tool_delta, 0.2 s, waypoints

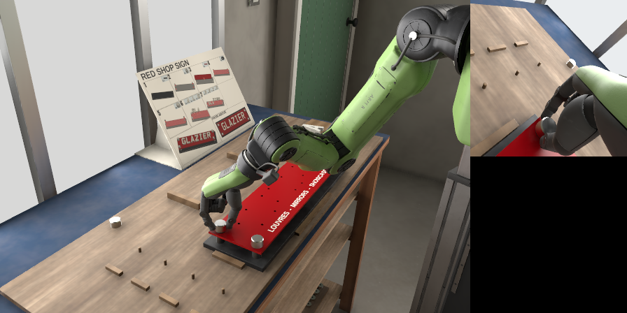R -25 511 696, 0 100 0, -99 0 16, 7, tips 9 32 124, 20 63 125, 7 45 69, -10 42 62. Base. Camera 579, 0 45 89, 100 -1 0

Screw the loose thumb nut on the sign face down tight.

R499500499500500501493t510513496i497489496m500500499r500500499 B500500500
